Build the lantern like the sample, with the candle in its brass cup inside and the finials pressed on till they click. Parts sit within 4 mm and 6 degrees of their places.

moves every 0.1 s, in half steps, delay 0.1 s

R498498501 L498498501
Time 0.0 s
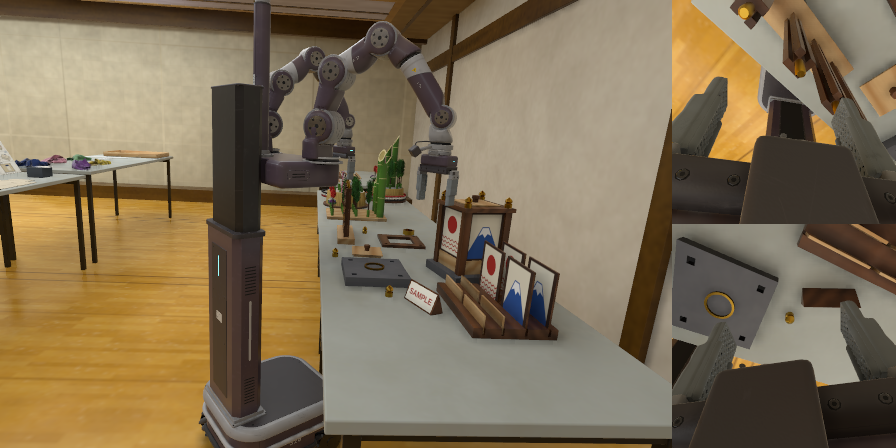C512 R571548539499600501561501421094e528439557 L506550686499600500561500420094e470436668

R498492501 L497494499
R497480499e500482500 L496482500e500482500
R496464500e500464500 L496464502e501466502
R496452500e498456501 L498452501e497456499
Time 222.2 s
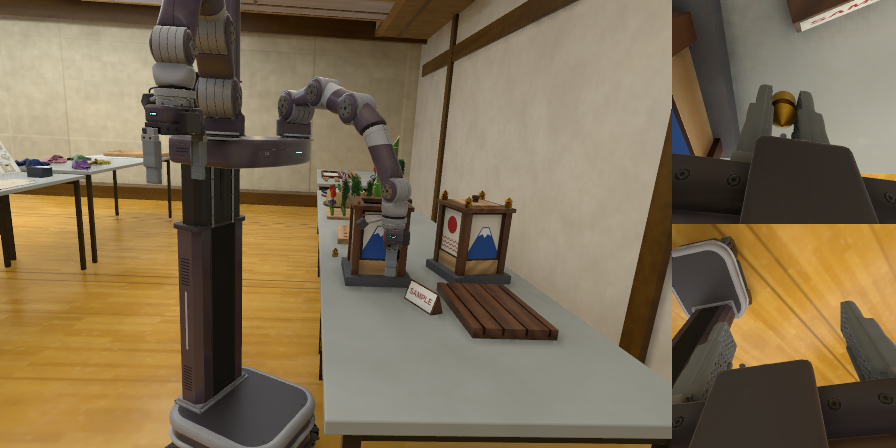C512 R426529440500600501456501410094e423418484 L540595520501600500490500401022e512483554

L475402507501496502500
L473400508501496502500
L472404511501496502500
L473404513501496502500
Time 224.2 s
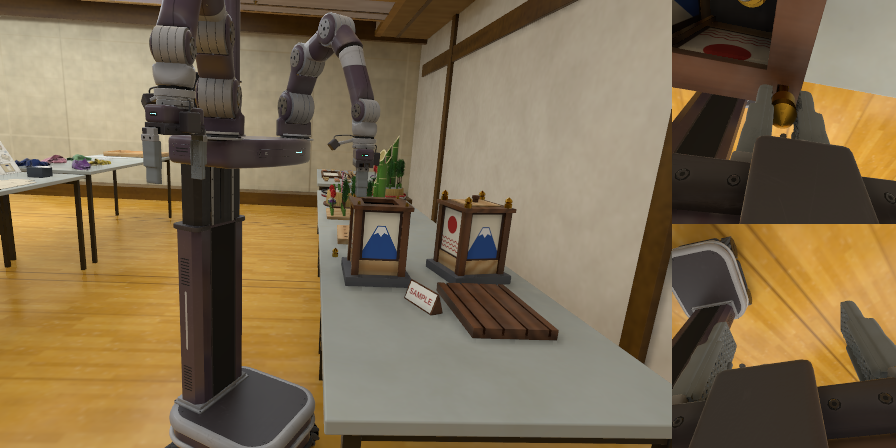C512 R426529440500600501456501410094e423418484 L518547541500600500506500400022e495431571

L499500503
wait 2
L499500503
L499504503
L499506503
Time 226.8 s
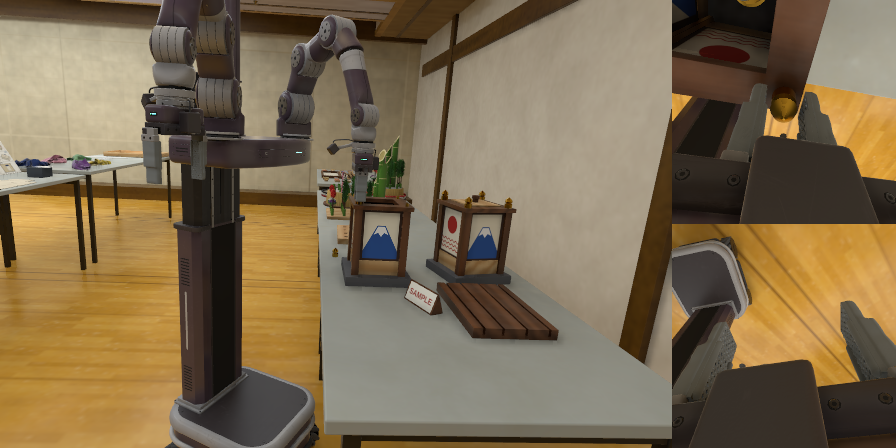C512 R426529440500600501456501410094e423418484 L518549541500600500506500400031e495433570

L498468505
L499484503
hold
hold
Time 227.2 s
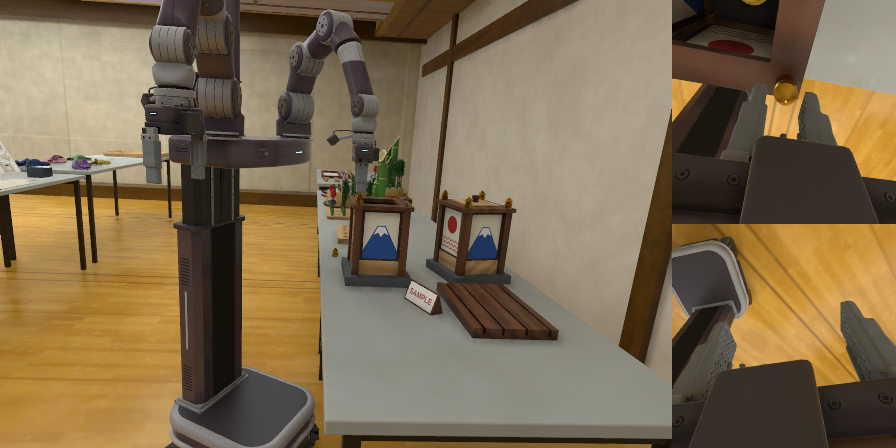C512 R426529440500600501456501410094e423418484 L518544542500600500506500400031e493429573

L499498503498500501470
hold
L499498503500500500500
L499500503
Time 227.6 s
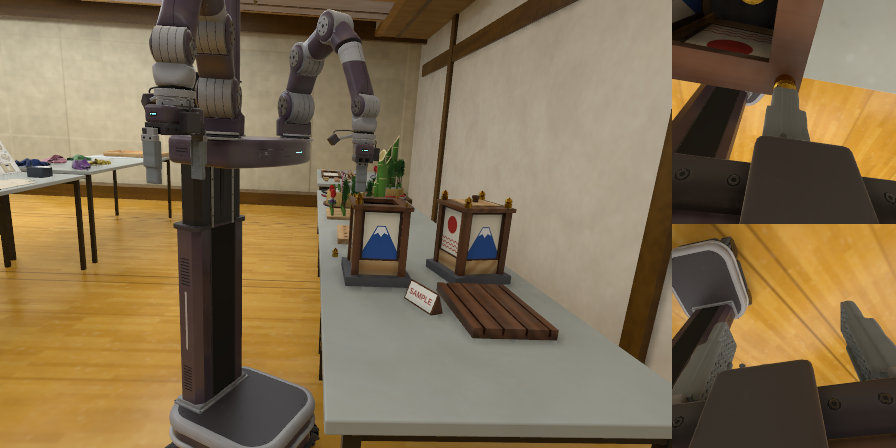C512 R426529440500600501456501410094e423418484 L518544541500600500506500400000e494429573

hold
hold
hold
L499502503
L499508503
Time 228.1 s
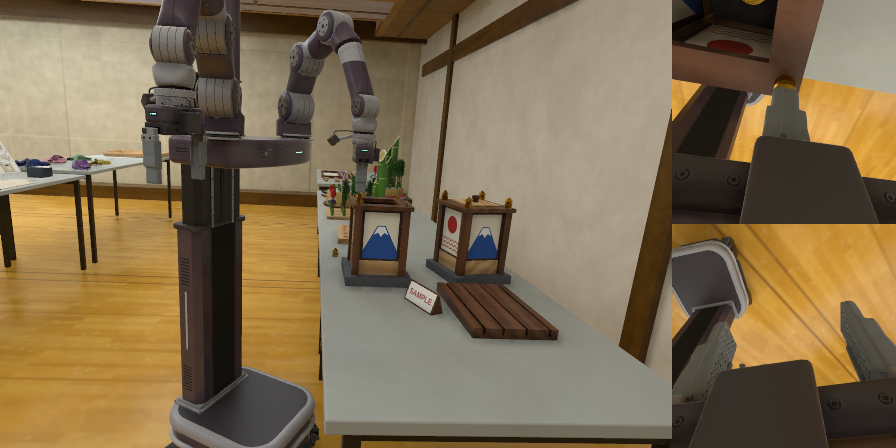C512 R426529440500600501456501410094e423418484 L518544541500600500506500400000e494429573

L499512503
L498516505
L498520505
L498520505
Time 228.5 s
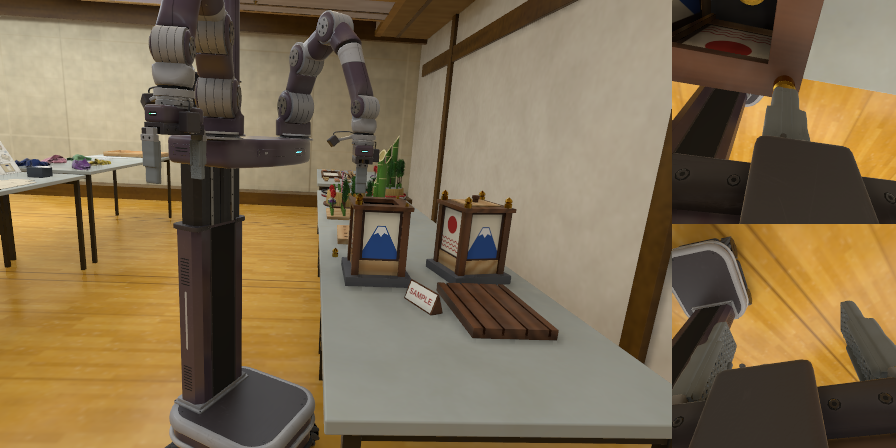C512 R426529440500600501456501410094e423418484 L518544541500600500506500400000e494429572

hold
hold
L499494507
L501468511501500502510
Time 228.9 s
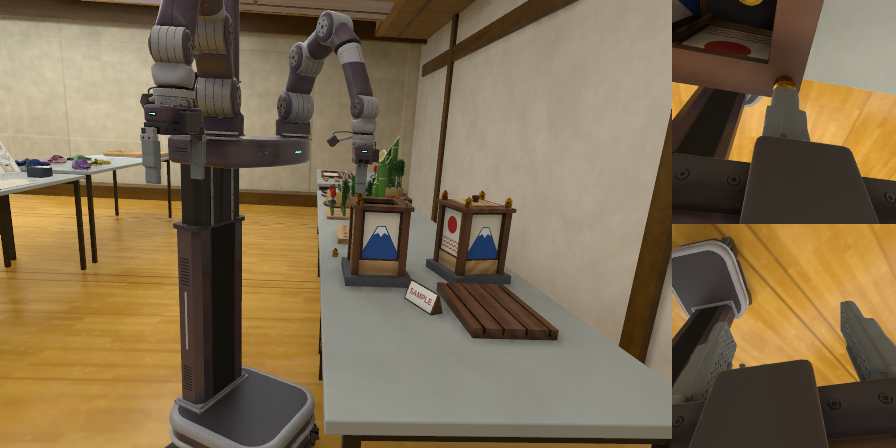C512 R426529440500600501456501410094e423418484 L517544541500600500506500400000e494430572

L514446529500502500508
L520444557500504500517
L526474583500504500500
L531506598502504499511
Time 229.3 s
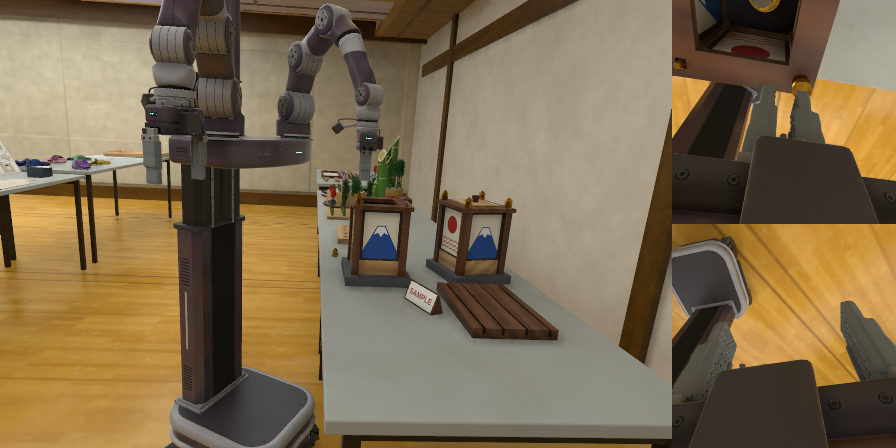C512 R426529440500600501456501410094e423418484 L521535549500600499504499400017e492423580

L532522600502506499500
L528524602502506499510
L519524606502506499500
L509522608502506499507
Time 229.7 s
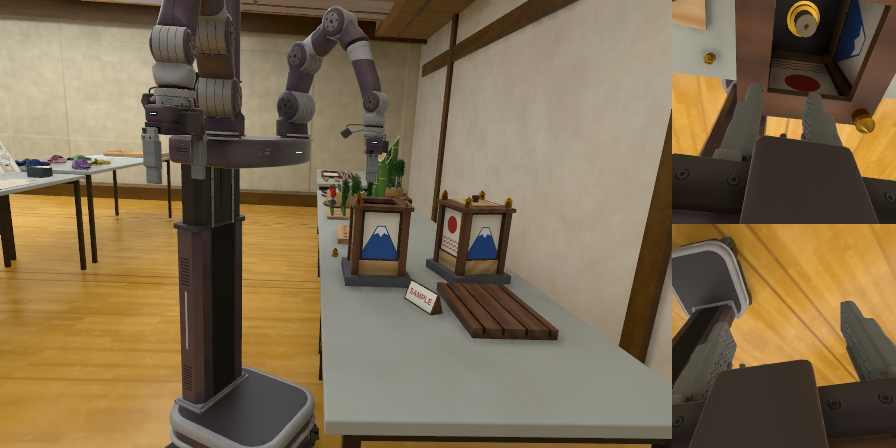C512 R426529440500600501456501410094e423418484 L527539571500600499500499400037e497422590

L496524608502506499500
L484530603502506499500
L474548590504506498500
L465566572
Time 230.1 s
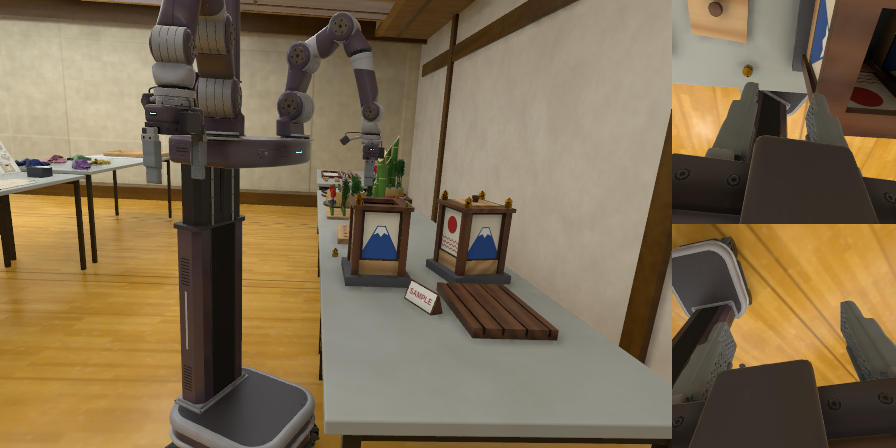C512 R426529440500600501456501410094e423418484 L526546593500600499495499400044e501423600

L464582550502504499500
L464592537
L463596530500502500500
L461596525500502500500
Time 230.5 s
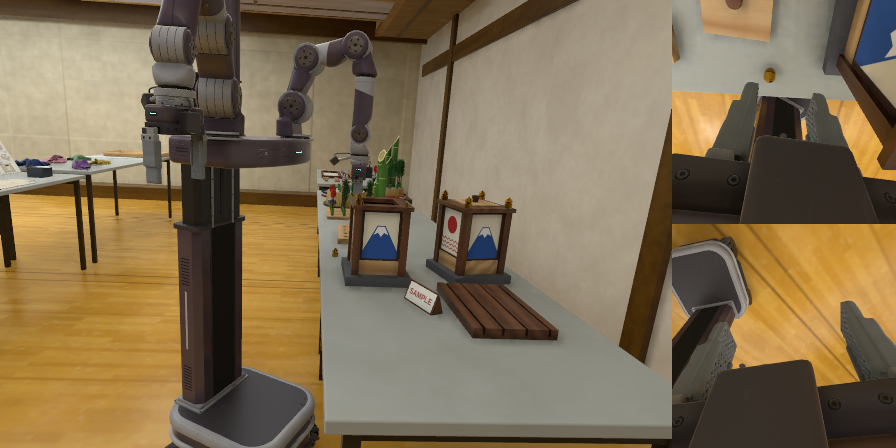C512 R426529440500600501456501410094e423418484 L518565603500600500493500400044e512435604

Re502500499 L459596521502502499500e535598504
L458594518502502499500
L456594514500502500500
L457592512499502498500
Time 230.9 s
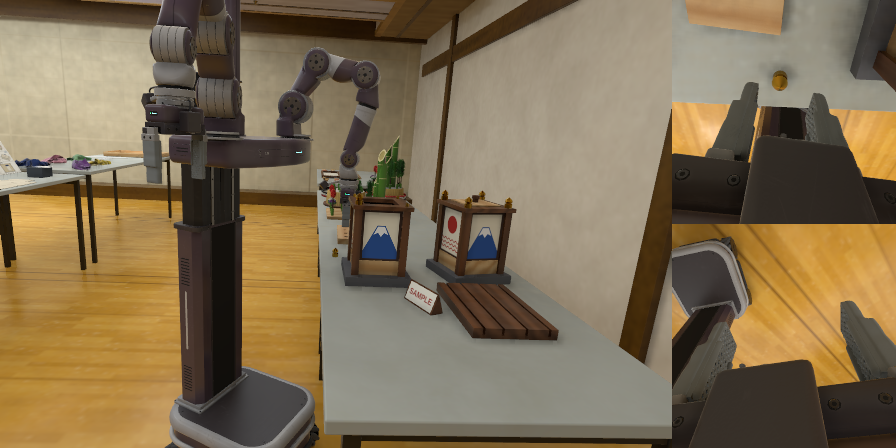C512 R426529440500600501456501410094e423418484 L510586607499600500491500400044e520457605

L466574507499502498500
L474554506
L485528505500502500500
hold
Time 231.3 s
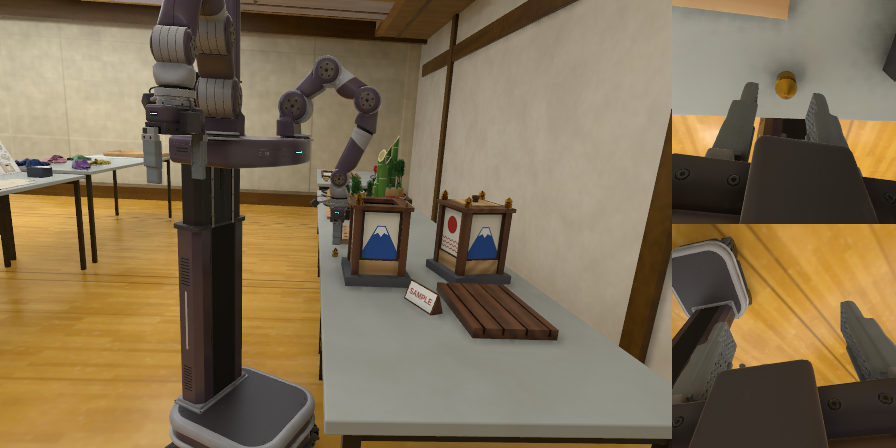C512 R426529440500600501456501410094e423418484 L503601608500600500490500401044e523476605

hold
L500498500
hold
L500502500
L501514497
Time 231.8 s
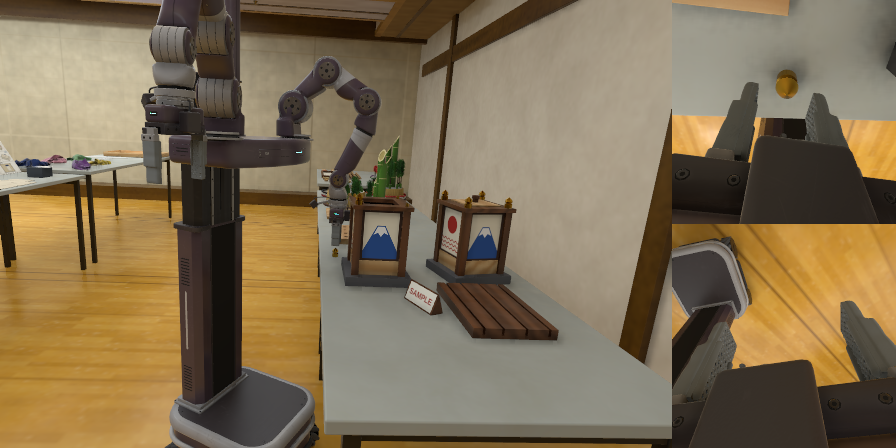C512 R426529440500600501456501410094e423418484 L503601608500600500489500401044e523477605

L502526495
L499534498
L498536501
L498532501
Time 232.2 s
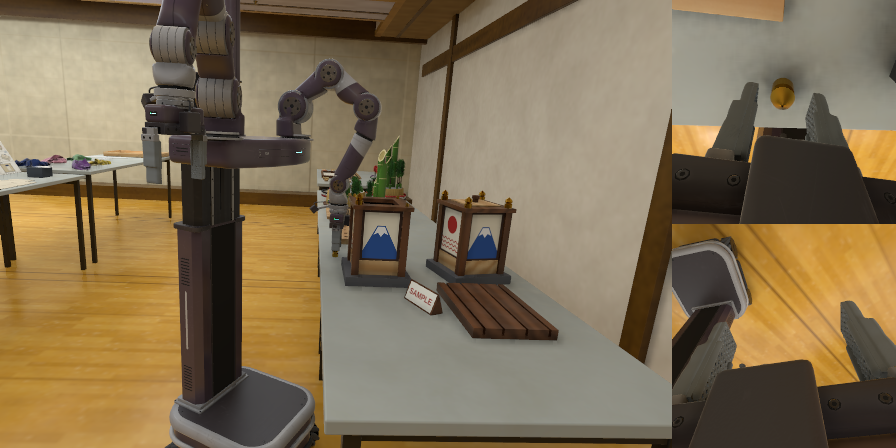C512 R426529440500600501456501410094e423418484 L503606607500600500489500401044e523482604

L498526501
L499514503
hold
hold
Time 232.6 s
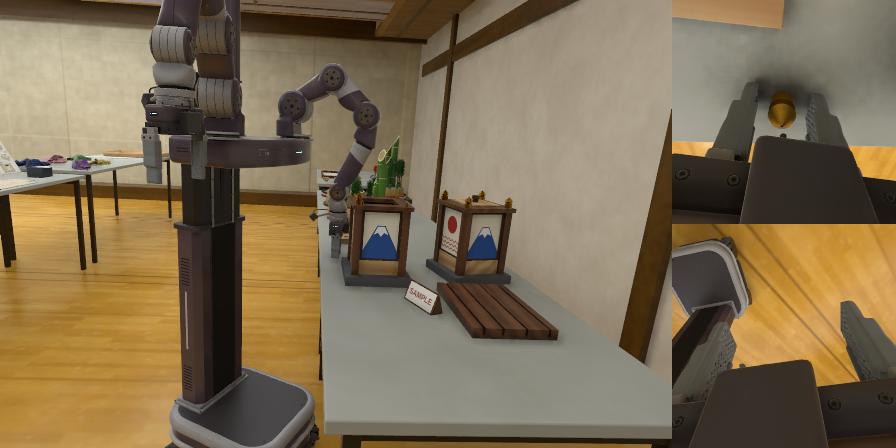C512 R426529440500600501456501410094e423418484 L503612607500600500489500401044e523488604

L498498501500500500460
L498500501500500500460
L499500503500500500460
hold
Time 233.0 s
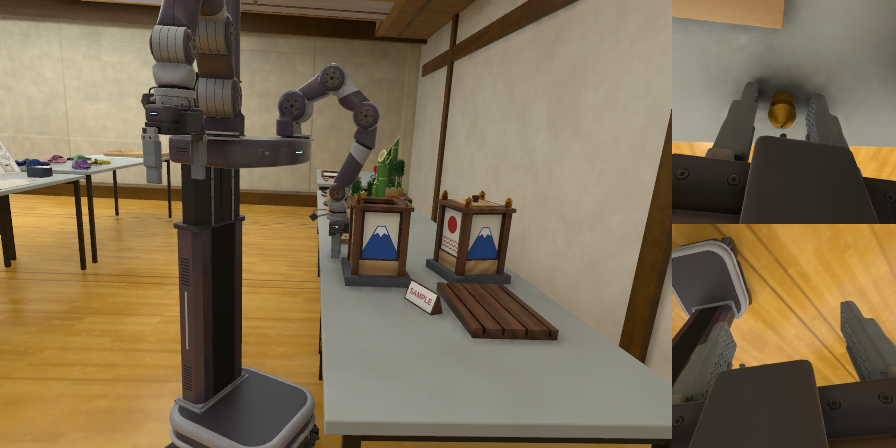C512 R426529440500600501456501410094e423418484 L503612607500600500489500401044e523488604

hold
L500498500499500498463
hold
L498498501500500500500
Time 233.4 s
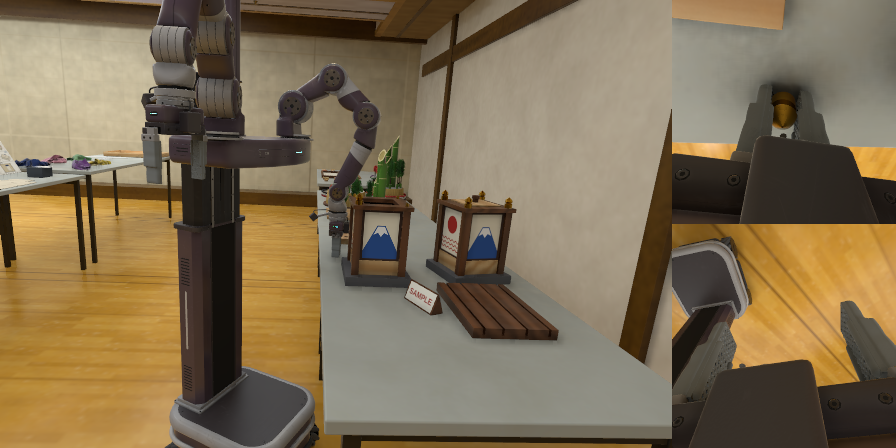C512 R426529440500600501456501410094e423418484 L503612607500600500489500401022e523488604

hold
L499500503
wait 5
L500500500
hold
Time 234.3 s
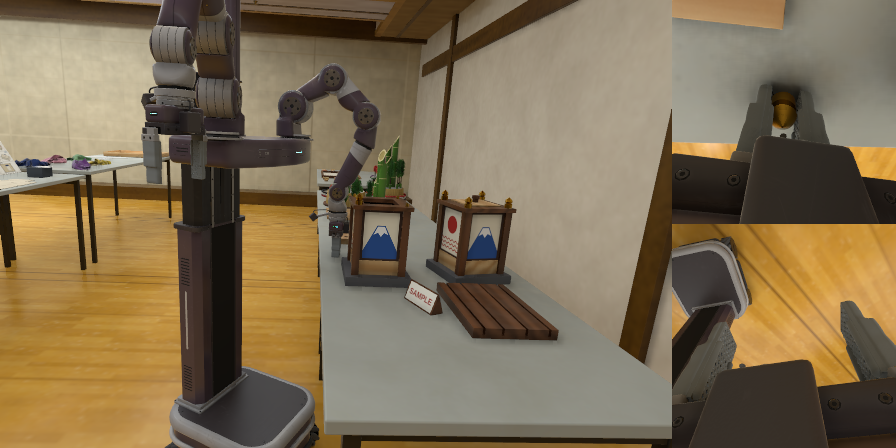C512 R426529440500600501456501410094e423418484 L503612607500600500489500401022e523488604

hold
hold
L500478500
L500456500
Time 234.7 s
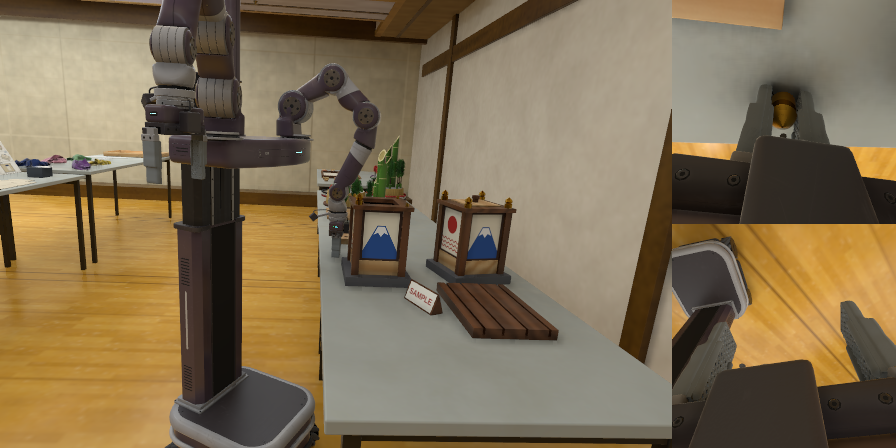C512 R426529440500600501456501410094e423418484 L503612607500600500489500401022e523488603

L504434500
L511416499500502500500
L522408496500504500500
L534408493501506502500
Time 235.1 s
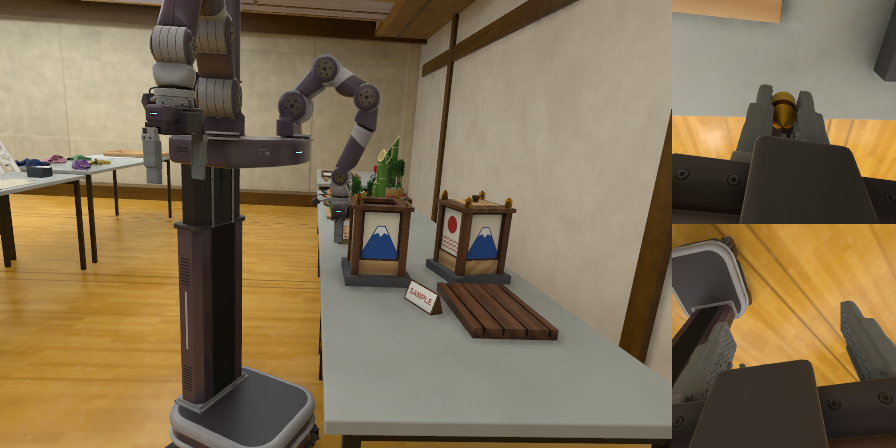C512 R426529440500600501456501410094e423418484 L505596606501600500488500401022e523474603

L540408490501506502500
L542406487500506500500
L541406483500506500500
L537406480498508501500
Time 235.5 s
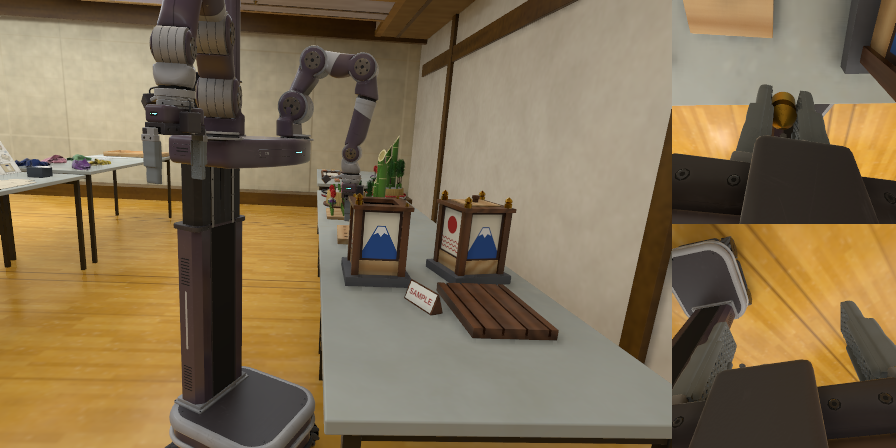C512 R426529440500600501456501410094e423418484 L514575603501600500484501401022e518451603

L534408473498508501500
L531408468500508500500
L524412458500508500500
L516420446501508502500
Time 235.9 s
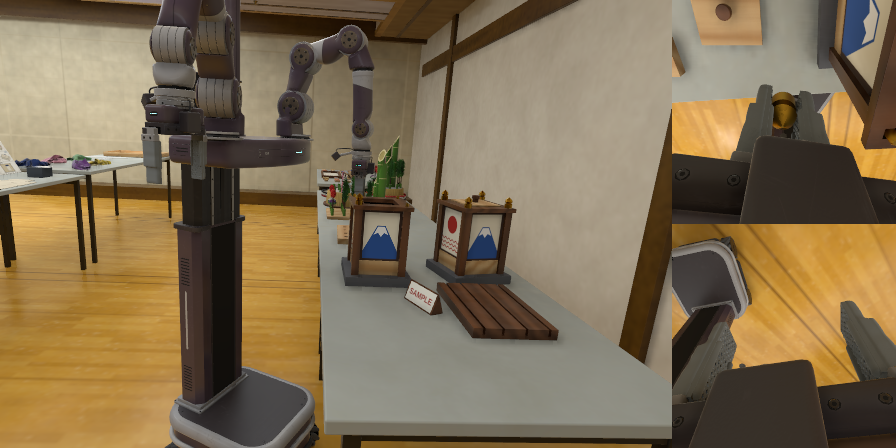C512 R426529440500600501456501410094e423418484 L521555597501600500478500402022e507432601

L501444427499512503500
L486466414498514501500
L478484424498512501500
L476494445498510501500
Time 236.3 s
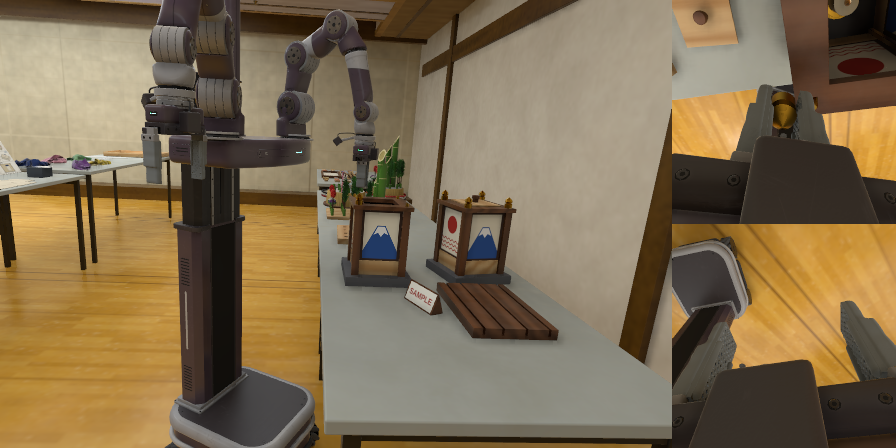C512 R426529440500600501456501410094e423418484 L520545581501600501470501405022e497423595

L485498474
L495498494
hold
hold
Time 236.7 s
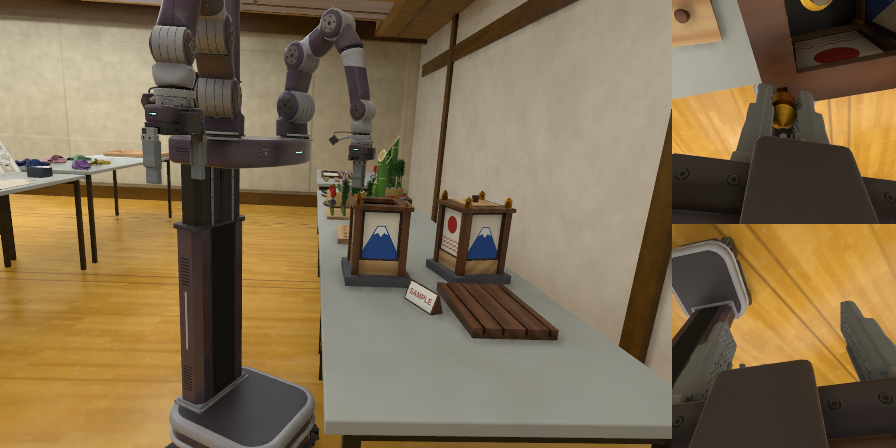C512 R426529440500600501456501410094e423418484 L518544575500600501467501406021e495423591

L493514503
L487528506
L491520504
hold
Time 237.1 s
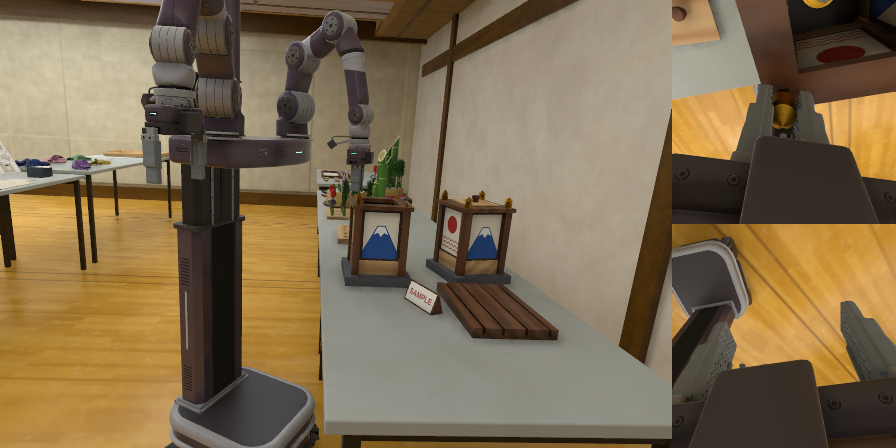C512 R426529440500600501456501410094e423418484 L516548576500600501467501406021e497425590

hold
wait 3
L500498504
hold
hold
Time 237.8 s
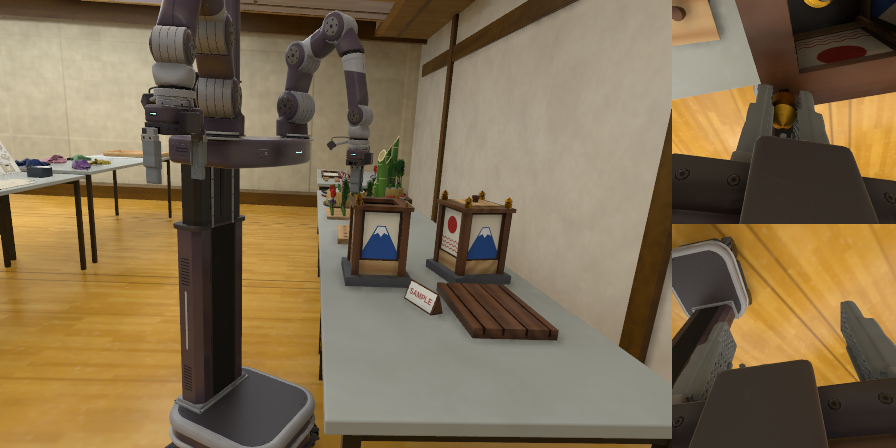C512 R426529440500600501456501410094e423418484 L516548576500600500467500406021e497425589

hold
L499502503
L498504501
L498506501
L499506503
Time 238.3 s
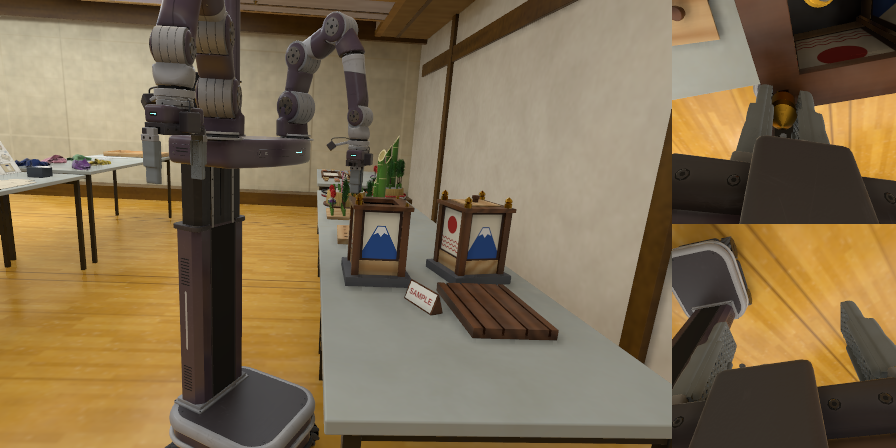C512 R426529440500600501456501410094e423418484 L516549576500600501467501406021e497426589

L499506503
L499506503
L499508503
L499508503
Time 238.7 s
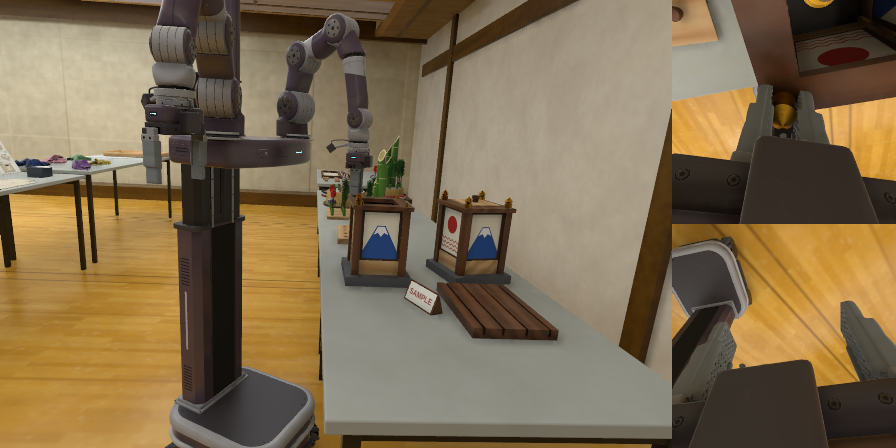C512 R426529440500600501456501410094e423418484 L516551576500600500467500406021e498427588

L499506503
L499498503
hold
hold
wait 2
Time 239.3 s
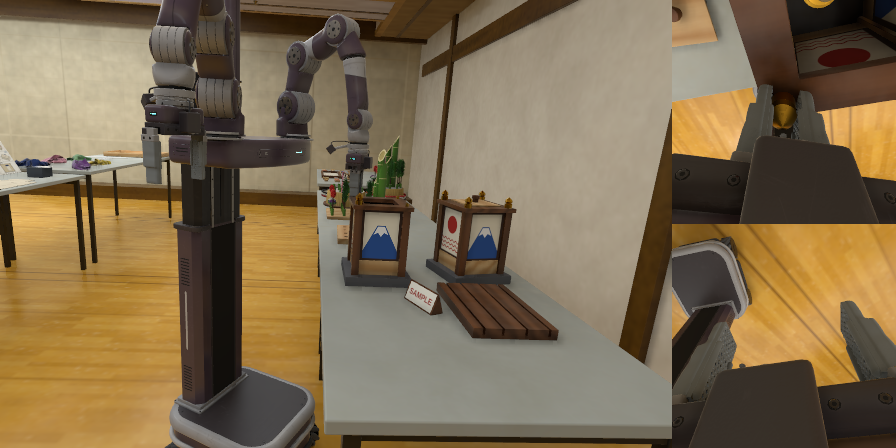C512 R426529440500600501456501410094e423418484 L516552576500600500467500406021e499428588

hold
L499500503500500500510
L500500504498500501509
L500498504
L499486503
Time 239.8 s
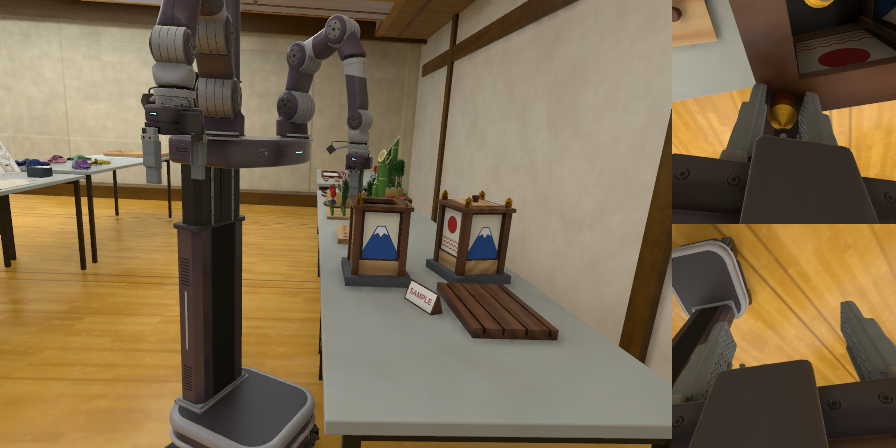C512 R426529440500600501456501410094e423418484 L516552576500600500467500406031e499428588

L499472503
L498464505
L498462505
L497474504
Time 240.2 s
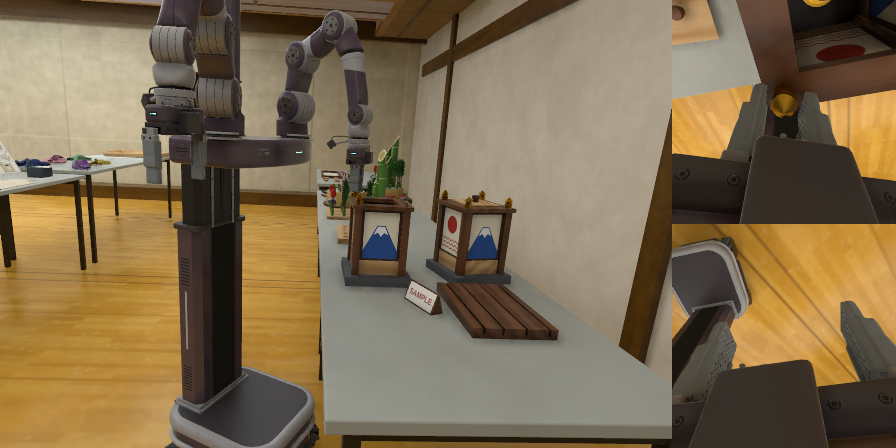C512 R426529440500600501456501410094e423418484 L516547576500600500467500406030e496424591

L499490503
hold
L501500502500500500470
hold
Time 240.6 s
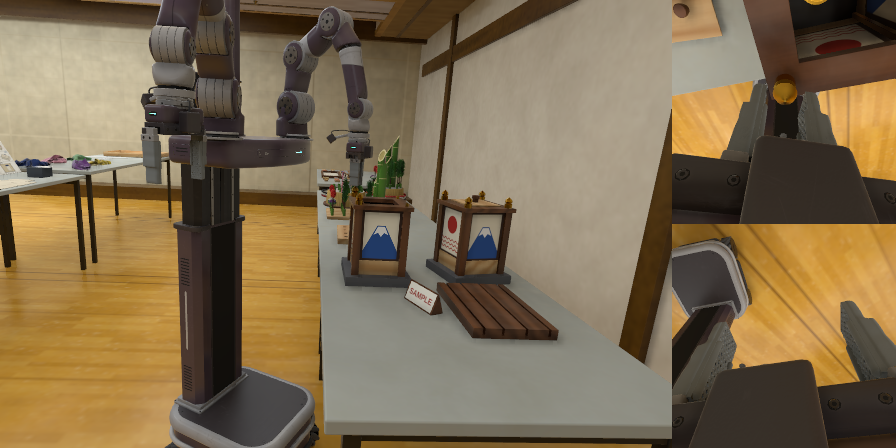C512 R426529440500600501456501410094e423418484 L516543576500600500467500406030e494422592

hold
hold
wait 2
L499500503
L499506503
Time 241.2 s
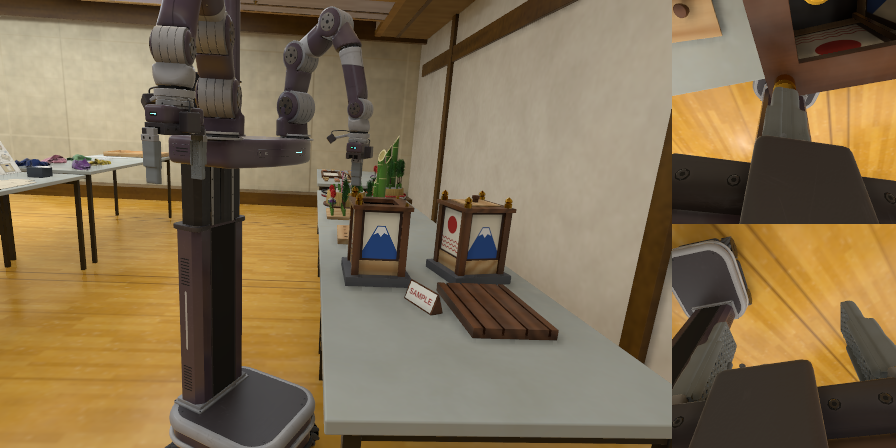C512 R426529440500600501456501410094e423418484 L516543576500600500467500406000e494422592

L499512503
L499514503
L500516504
L500518504
